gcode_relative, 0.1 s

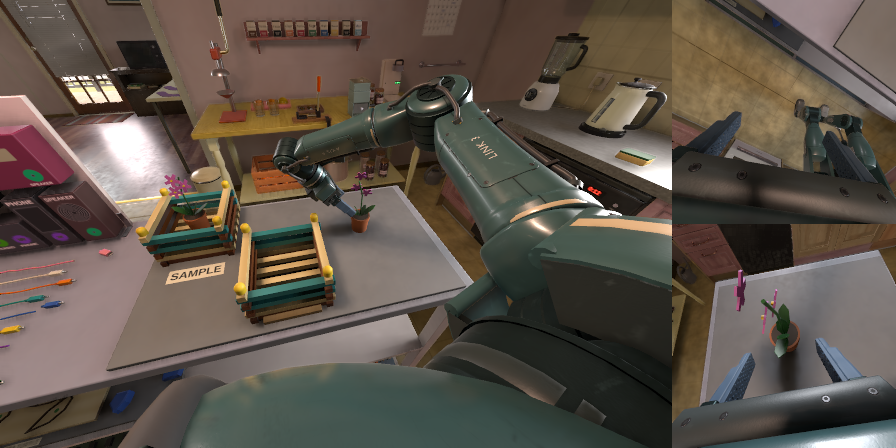R 517 -327 128, -14 -63 -76, -97 23 0, 82. L 297 358 190, -1 0 -100, -1 -100 0, 110. Base. Head -31 43. Camera 100 -43 513, 62 -38 -68, -52 -85 0

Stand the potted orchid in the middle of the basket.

T1 G91 G1 X-1.8 Y-4.9 Z-6.2
